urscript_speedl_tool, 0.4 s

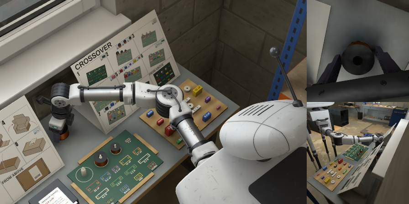R -343 1389 994, -16 99 4, 23 0 97, 71. Base. Camera 2180, 0 77 63, 100 0 0

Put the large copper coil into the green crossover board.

speedl(in_tool([-0.001, 0.000, 0.010, 0.00, 0.00, 0.00]), a=5)
rq_move(183)
set_base([0.000, 0.000, 0.000])
